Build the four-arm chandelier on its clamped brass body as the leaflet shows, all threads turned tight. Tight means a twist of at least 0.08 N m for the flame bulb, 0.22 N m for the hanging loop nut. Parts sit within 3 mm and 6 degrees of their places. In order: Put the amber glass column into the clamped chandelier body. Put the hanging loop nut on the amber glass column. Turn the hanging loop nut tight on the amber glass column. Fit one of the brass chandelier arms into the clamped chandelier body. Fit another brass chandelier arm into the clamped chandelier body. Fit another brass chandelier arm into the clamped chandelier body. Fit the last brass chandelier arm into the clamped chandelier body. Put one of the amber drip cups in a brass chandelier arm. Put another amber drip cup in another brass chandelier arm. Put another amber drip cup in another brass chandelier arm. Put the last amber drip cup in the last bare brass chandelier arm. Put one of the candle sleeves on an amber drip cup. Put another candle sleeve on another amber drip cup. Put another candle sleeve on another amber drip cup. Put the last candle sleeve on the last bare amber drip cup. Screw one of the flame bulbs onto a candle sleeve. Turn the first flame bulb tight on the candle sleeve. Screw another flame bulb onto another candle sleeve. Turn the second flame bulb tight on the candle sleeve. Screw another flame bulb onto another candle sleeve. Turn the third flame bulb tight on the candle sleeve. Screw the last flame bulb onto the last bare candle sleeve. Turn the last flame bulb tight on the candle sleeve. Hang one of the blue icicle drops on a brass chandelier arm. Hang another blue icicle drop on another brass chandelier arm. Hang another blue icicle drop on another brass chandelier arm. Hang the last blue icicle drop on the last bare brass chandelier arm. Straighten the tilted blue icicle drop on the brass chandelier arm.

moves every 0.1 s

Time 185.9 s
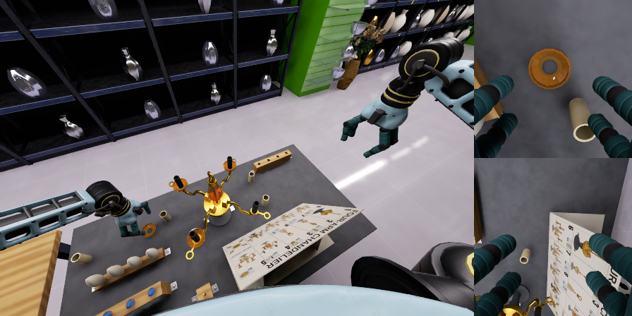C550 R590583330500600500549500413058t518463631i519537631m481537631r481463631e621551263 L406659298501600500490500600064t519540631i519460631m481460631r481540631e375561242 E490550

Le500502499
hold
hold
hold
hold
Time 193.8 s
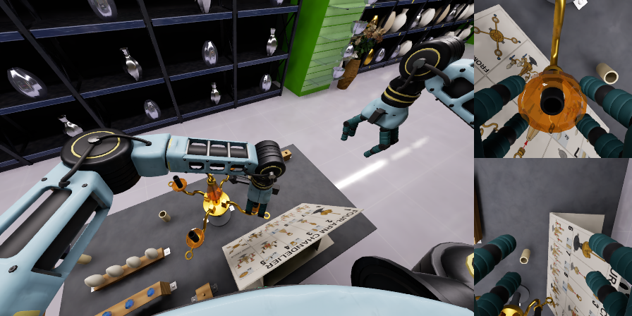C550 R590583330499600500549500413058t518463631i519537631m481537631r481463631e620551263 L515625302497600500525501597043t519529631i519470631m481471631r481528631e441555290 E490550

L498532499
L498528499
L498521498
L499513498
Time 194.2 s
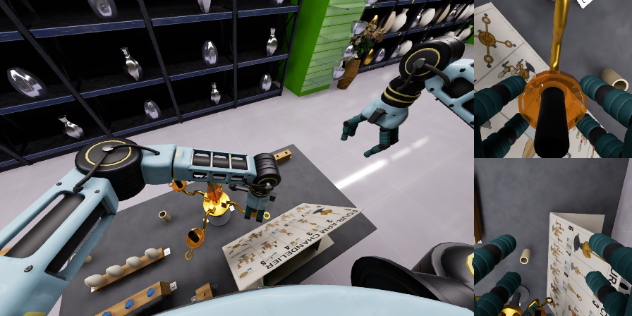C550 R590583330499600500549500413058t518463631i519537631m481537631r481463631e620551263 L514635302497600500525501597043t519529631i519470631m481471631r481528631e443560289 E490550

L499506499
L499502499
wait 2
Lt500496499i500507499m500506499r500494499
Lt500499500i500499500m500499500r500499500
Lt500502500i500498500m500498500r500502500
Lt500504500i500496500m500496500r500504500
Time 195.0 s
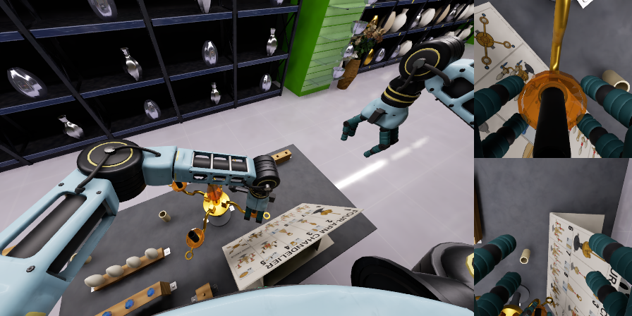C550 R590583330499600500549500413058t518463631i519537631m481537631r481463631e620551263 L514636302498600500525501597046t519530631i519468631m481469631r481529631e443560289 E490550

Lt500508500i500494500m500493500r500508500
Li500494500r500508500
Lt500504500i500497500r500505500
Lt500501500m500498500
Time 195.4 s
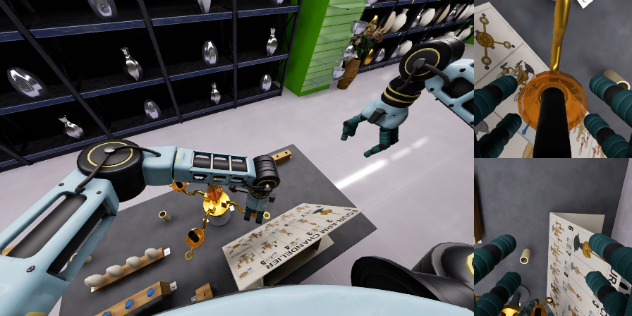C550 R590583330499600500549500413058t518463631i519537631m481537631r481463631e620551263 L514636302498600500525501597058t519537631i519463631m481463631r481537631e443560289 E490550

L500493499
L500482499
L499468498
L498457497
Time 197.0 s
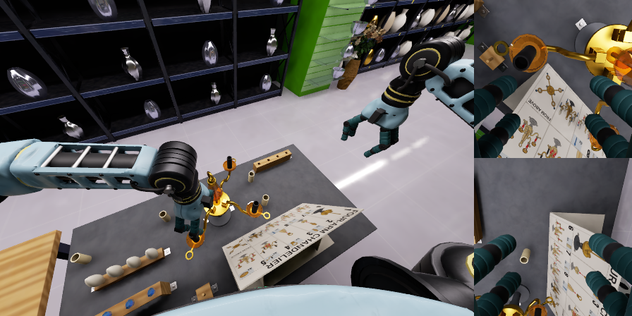C550 R590583330499600500549501413058t518463631i519537631m481537631r481463631e621551263 L473608286500600501525499597058t519538631i519463631m481463631r481537631e395547273 E490550

L438525504e458509455
L440529508e463508455
L443532512500500500500
L446535515
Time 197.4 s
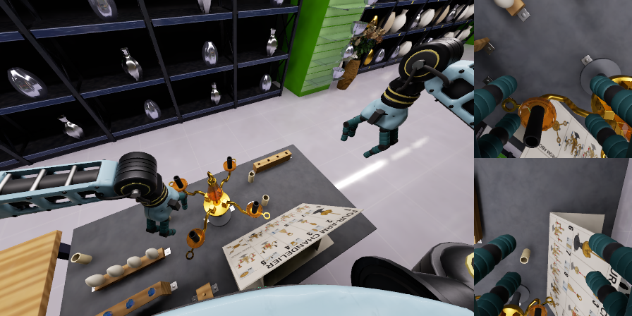C550 R590583330499600500549501413058t518463631i519537631m481537631r481463631e621551263 L449619289500600500525500597058t519538631i519463631m481463631r481537631e381551257 E490550

L449538519
L453541522
L457543525
L460545527
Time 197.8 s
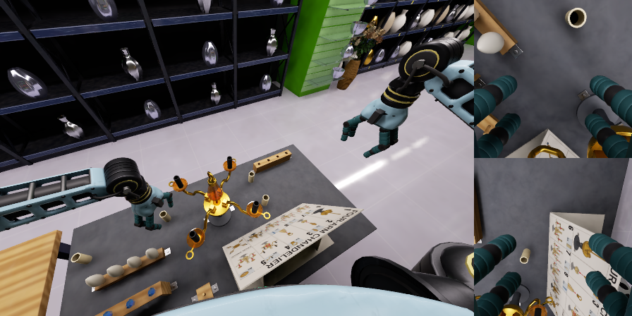C550 R590583330499600500549501413058t518463631i519537631m481537631r481463631e621551263 L433633297500600500525500597058t519538631i519463631m481463631r481537631e377556250 E490550

L464546528
L468545528501500500500
L475540524
L482530518
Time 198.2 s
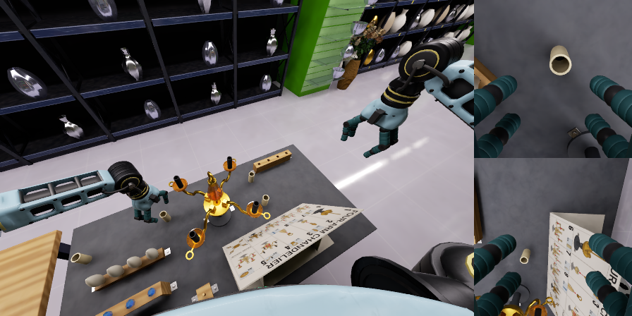C550 R590583330500600500549500413058t518463631i519537631m481537631r481463631e621551263 L422649308501600499525501597058t519538631i519463631m481463631r481537631e379561253 E490550

L489519511
L494509505
hold
hold
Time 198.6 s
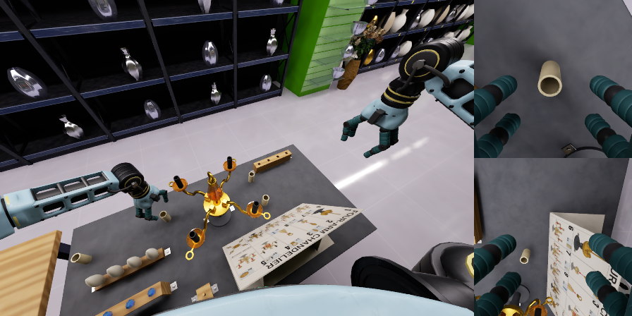C550 R590583330500600500549500413058t518463631i519537631m481537631r481463631e621551263 L419654311500600500525500597058t519538631i519463631m481463631r481537631e381563254 E490550

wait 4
L500500499
hold
hold
L503511497t500488500i500512500m500512500r500488500e504502506
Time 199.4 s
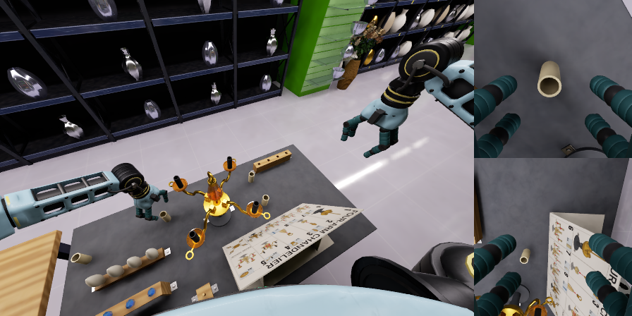C550 R590583330500600500549500413058t518463631i519537631m481537631r481463631e621551263 L419654311500600500525500597058t519538631i519463631m481463631r481537631e381563254 E490550

L506522495
L506531495t500488500i500512500m500512500r500488500
L503532496t500489500i500512500m500512500r500488500
L501528498500500500500t500496499i500505499m500505499r500494499
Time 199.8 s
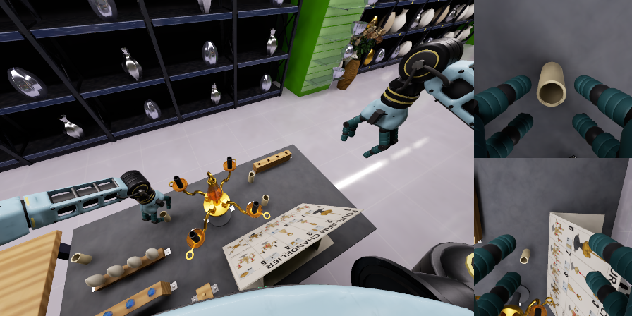C550 R590583330500600500549500413058t518463631i519537631m481537631r481463631e621551263 L421664310500600500525500597031t519523631i519476631m481476631r481524631e383567257 E490550

L500521498t500496500i500504500m500504500r500496500
Lt500497499i500503499m500503499r500496499
L500504498t500494499i500508498m500508498r500492498
Lt500499500i500501500m500501500r500498500
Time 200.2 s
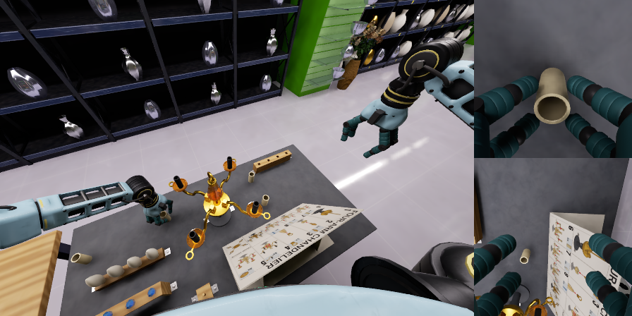C550 R590583330500600500549500413058t518463631i519537631m481537631r481463631e621551263 L421669309500600500525500597020t519518630i519482630m481482630r481518630e385569258 E490550

L499500499t500497499i500505499m500505499r500495499
Lt500501501i500498501m500499501r500502501
Lt500497501i500503501m500502501r500497501
Lm500502501
Lt500495500i500503500m500503500r500496500
Lt500495500i500504500m500504500r500495500
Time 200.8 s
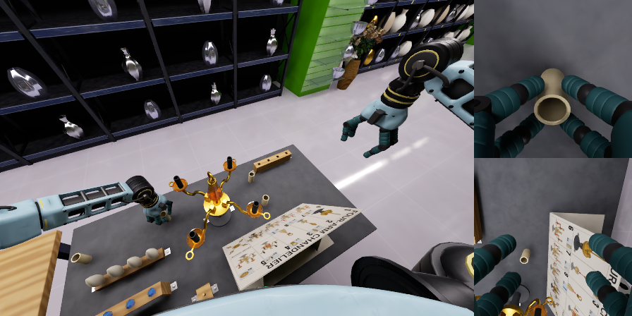C550 R590583330500600500549500413058t518463631i519537631m481537631r481463631e621551263 L421669309500600500525500597012t519514631i519486631m481485631r481513631e385569258 E490550

Lt500495500i500505500m500504500r500495500
Lt500495500m500504500r500496500
Lt500495500i500499500m500504500r500500501
Lt500494500i500499500m500504500r500501500
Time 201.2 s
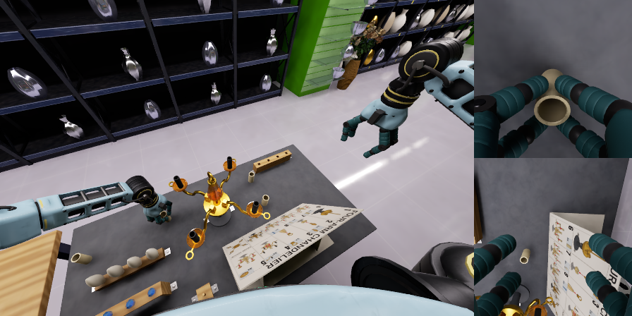C550 R590583330500600500549500413058t518463631i519537631m481537631r481463631e621551263 L421669309500600500525500597004t519509632i519488631m481489631r481510631e385569258 E490550

Lm500505500
Lm500505500
Lt499498499m500506500
Lt499495498i500506498m500506498r500494498
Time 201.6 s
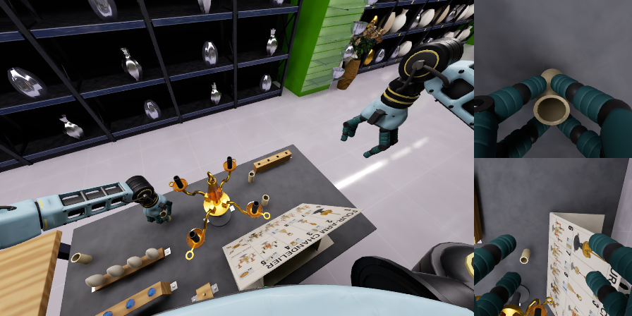C550 R590583330500600500549500413058t518463631i519537631m481537631r481463631e621551263 L421669310500600500525500597003t519506632i519487631m481491632r481511631e385569258 E490550

Lt499492496i500511496m500510495r500489496
Lt499489495i500514494m500513493r500485494
L500498499
L500486499r500489495
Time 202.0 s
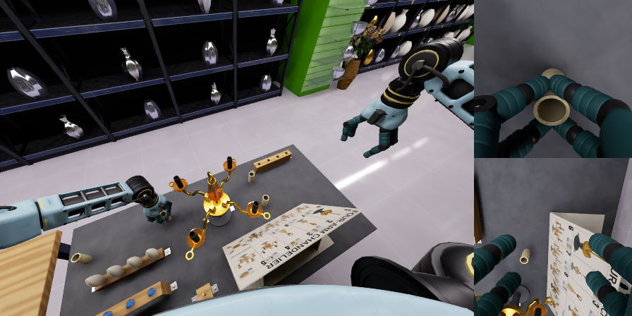C550 R590583330500600500549500413058t518463631i519537631m481537631r481463631e621551263 L421669309500600500525500597000t520504631i519490630m481493631r481507630e385569258 E490550

L499472498
L499455495
L500444492
L503437491
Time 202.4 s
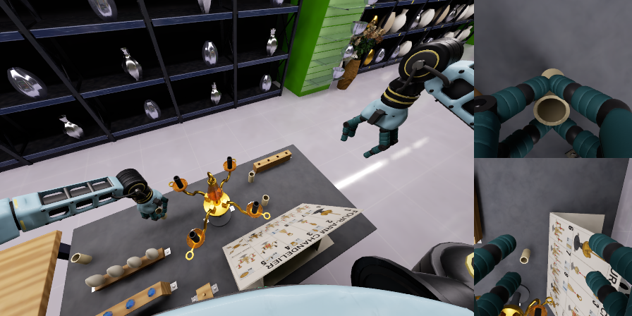C550 R590583330499600500549500413058t518463631i519537631m481537631r481463631e621551263 L421655308500600501525500597000t520503631i519490630m481493631r481507630e381563254 E490550

L506436492499500499500e489475486
L511435495e494476493
L515436499e497478498
L520438504e502481507
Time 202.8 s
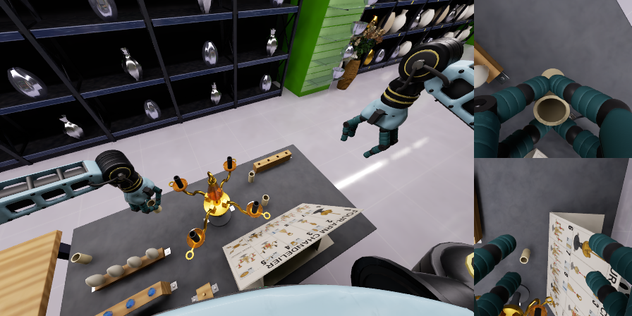C550 R590583330500600500549500413058t518463631i519537631m481537631r481463631e621551263 L424632307501600501525499597000t520503631i519490630m481493631r481507630e377555250 E490550

L524440510499500499500e507480514
L529443516e514481526
L532447523499500499500
L536456530
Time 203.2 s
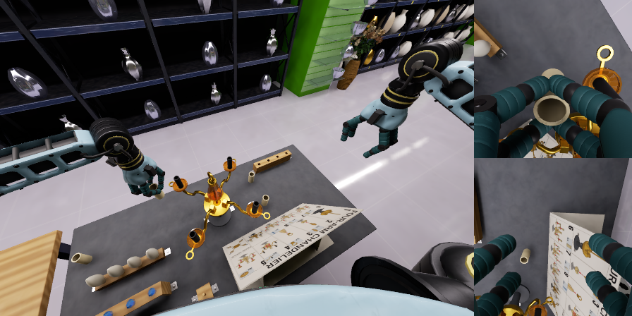C550 R590584330500600500549501413058t518463631i519537631m481537631r481463631e621551263 L433612312501600500525500597000t520503631i519490630m481493631r481507630e381549256 E490550

L536466535
L531480534
L524491529500500499500
L513497518
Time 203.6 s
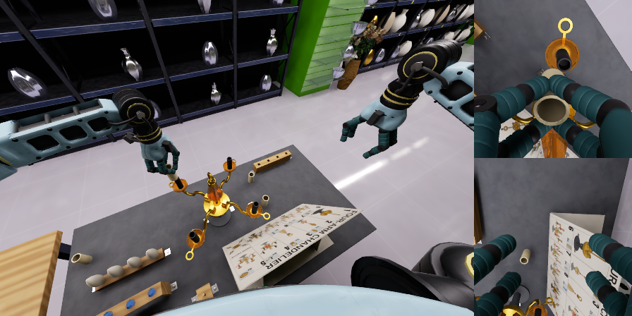C550 R590584330500600500549500413058t518463631i519537631m481537631r481463631e621551263 L445604324502600499525501597000t520503631i519490630m481493631r481507630e391546269 E490550

hold
L500500500
hold
hold
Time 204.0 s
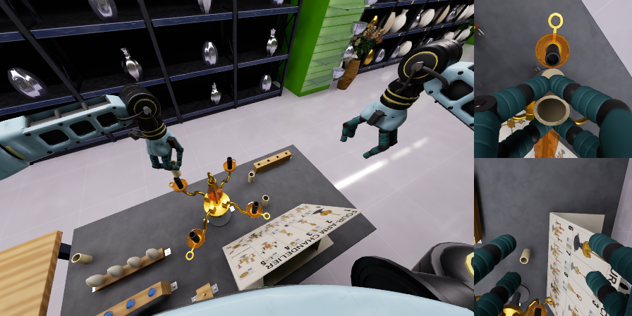C550 R590584330500600500549501413058t518463631i519537631m481537631r481463631e621551263 L446603326502600499525500597000t520503631i519490630m481493631r481507630e393546271 E490550

L492506501
L486512503499500499500
L486517502
L491518500
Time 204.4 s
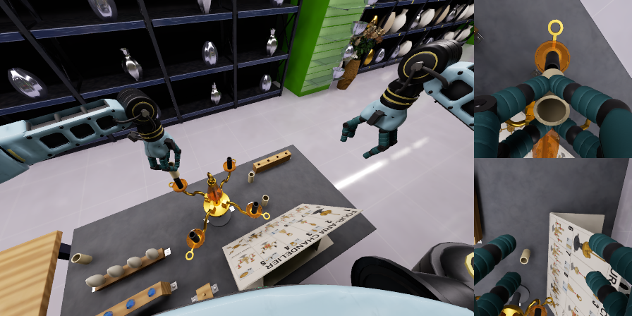C550 R590584330499600500549500413058t518463631i519537631m481537631r481463631e621551263 L443607327503600498525501597000t520503631i519490630m481493631r481507630e391547270 E490550

L496518499
L499518499
L500523498
L500529498
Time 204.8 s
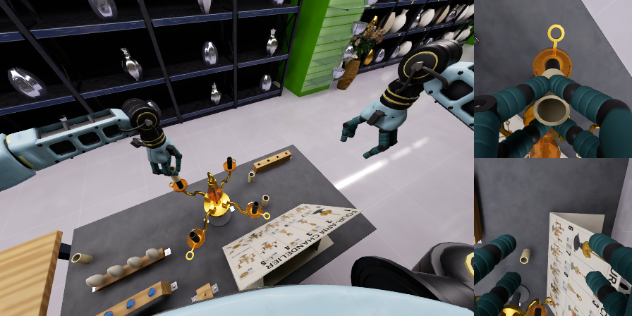C550 R590584330499600500549500413058t518463631i519537631m481537631r481463631e621551263 L442614328503600498525501597000t520503631i519490630m481493631r481507630e392550270 E490550

L500532498
L500529499
L499522499
L499515498
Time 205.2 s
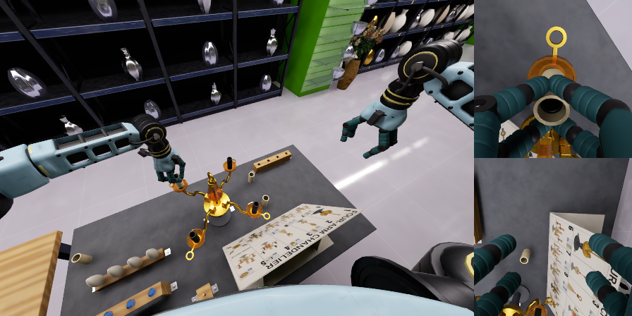C550 R590584330499600500549500413058t518463631i519537631m481537631r481463631e621551263 L443625327503600498525501597000t520503631i519490630m481493631r481507630e392555271 E490550

hold
hold
hold
Rt500506500i500494500m500494500r500506500 L500500499
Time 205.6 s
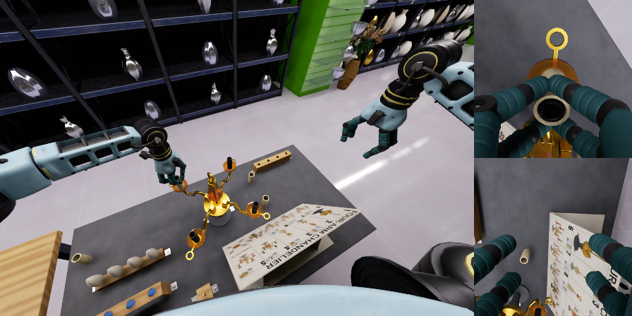C550 R590584330499600500549500413058t518463631i519537631m481537631r481463631e621551263 L443627327503600498525501597000t520503631i519490630m481493631r481507630e392556271 E490550

Rt500512500i500488500m500488500r500512500 Lt499498498i500506497m500505496r500496497
Rt500512500i500488500m500488500r500512500 Lt499511500i500494500m500493499r500508500
Rt500502500i500496500m500496500r500504500 Lt499519500i500487501m500484500r500516501
Rt500506499i500491498m500491498r500509498 Lt499519500i500485501m500483501r500518501
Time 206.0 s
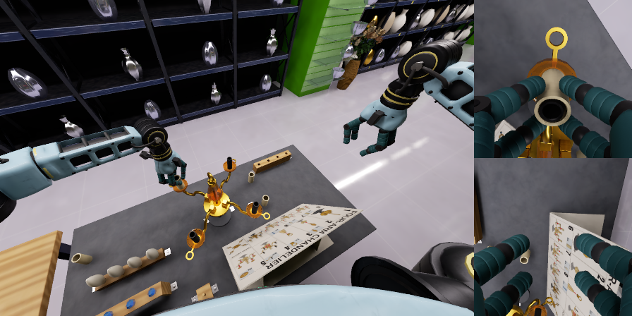C550 R590584330499600500549500413038t518473631i519527631m481527631r481473631e621551263 L443627327503600498525501597017t519516631i519483631m481484631r481516630e393556271 E490550

Rt500502500i500497500m500497500r500502500 Lt499515500m500486501r500515501
Rt500506499i500493498m500492498r500507499 Lt500505500i500495500m500494500r500506500
Rt500501500i500499500m500499500r500501500 Lr500501500
R497501499t500500501i500502501m500501501r500499501 L499497498
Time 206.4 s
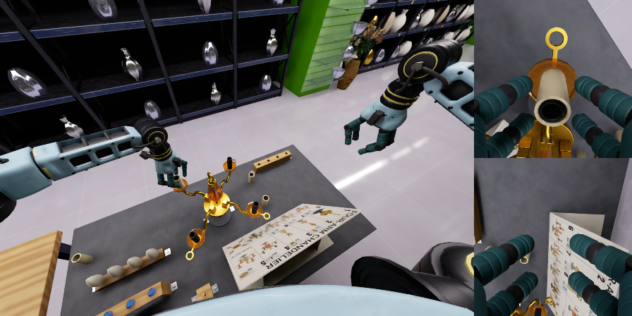C550 R590584330499600500549500413028t518477630i519521630m481522630r481478630e621551263 L443627327503600498525501597033t519525631i519476631m481475631r481525631e393556271 E490550

R489509503i500503501m500503501 L498488498t500499500m500501500
R478519507 L495476496e496487498
R467530512500501500500 L485467488
R459537515 L474463477500500501500
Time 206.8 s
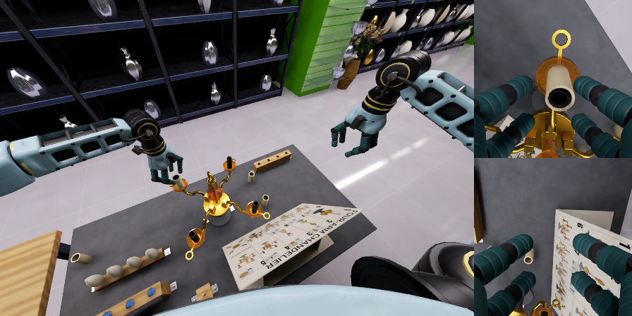C550 R582591334500600500549500413031t518476631i519524631m481524631r481476631e619553267 L440617325503600499525501597032t519524631i519476631m481476631r481524631e390551269 E490550

R455540516 L465462468
R453542516501501500500 L460462463
R454542516501502500500 L458463461
R454543517 L458465461499500501500
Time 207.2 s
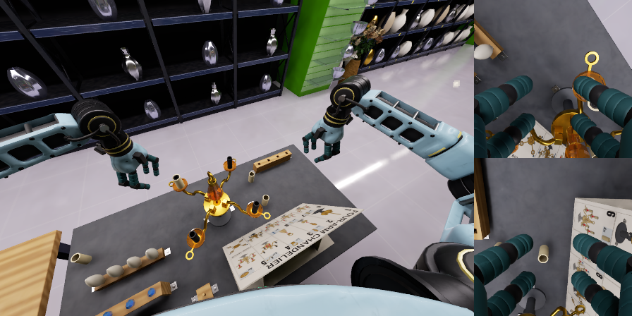C550 R566606340500600499547500412031t518476632i519524631m481524631r481476631e613560278 L426604313502600500525500597032t519524631i519476631m481476631r481524631e380546254 E490550

R454543517 L458467460
R455543517501501500500 L458468460500500501500
R455543517501502500500 L457471458500500501500
R455543517 L456473457
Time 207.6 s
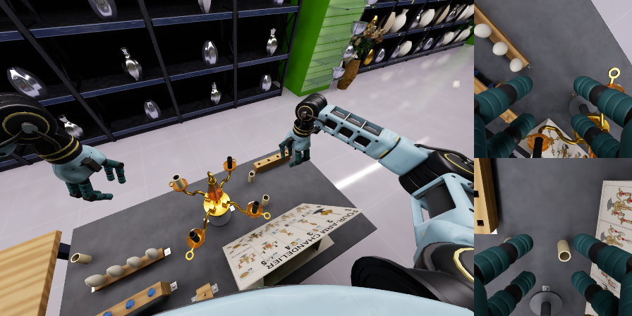C550 R550622347500600499546499411031t518476632i519524631m481524631r481476631e602569288 L411593299502600501525498597032t519524631i519476631m481476631r481524631e373546235 E490550

R455543517501502500500 L456475457499500502500
R455543517 L458476460
R455542518 L465480467
R456542518502501500500 L474484475
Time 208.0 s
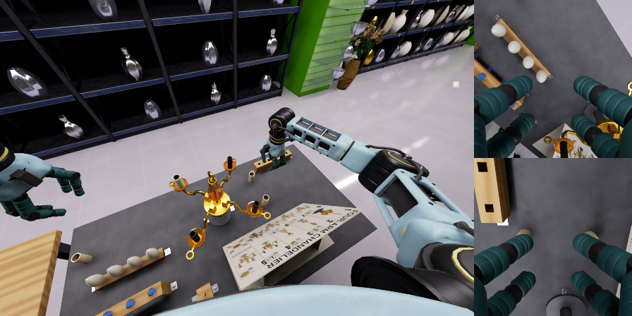C550 R534638354500600498545498411031t518476632i519524631m481524631r481476631e588576297 L397585286501600501525499597032t519524631i519476631m481476631r481524631e372549217 E490550

R457542517502502500500 L485490485
R459540516
R466533513
R475524510
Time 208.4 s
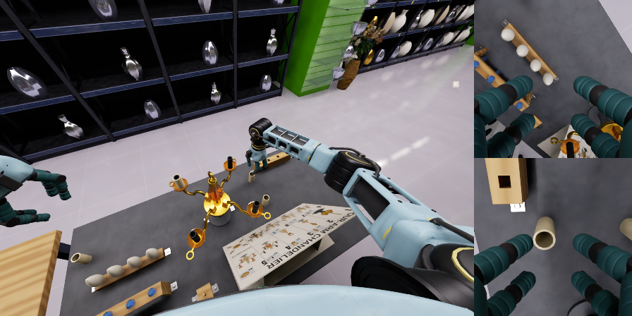C550 R520651359500600498543498410031t518476632i519524631m481524631r481476631e570581301 L394583284500600500525500597032t519524631i519476631m481476631r481524631e372550213 E490550

R487513505
R495505502
hold
hold
